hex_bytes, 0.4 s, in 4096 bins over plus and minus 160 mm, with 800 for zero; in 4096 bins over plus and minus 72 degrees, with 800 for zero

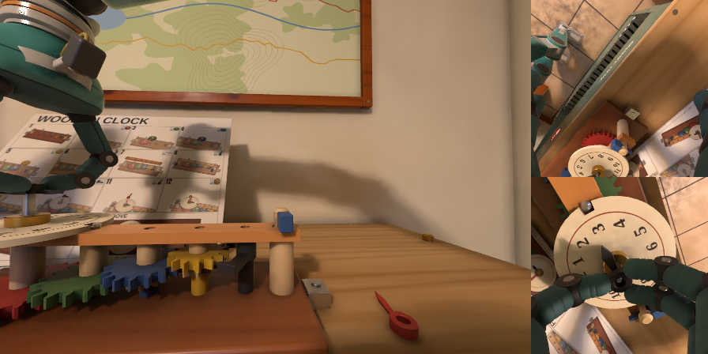R -219 13 164, -3 100 -7, -33 -8 -94, 9, tips 0 -15 129, 12 11 131, -12 11 131. L -402 -44 53, -1 100 0, -64 0 77, 126, tips 0 75 146, 12 -74 147, -12 -74 147. Base. Camera 121, 0 -2 100, 100 0 0

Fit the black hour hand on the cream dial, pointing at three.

8017EA8F1800800800FFF800800800800800800800800800800800800800800800000800800800800800800800800800800800800
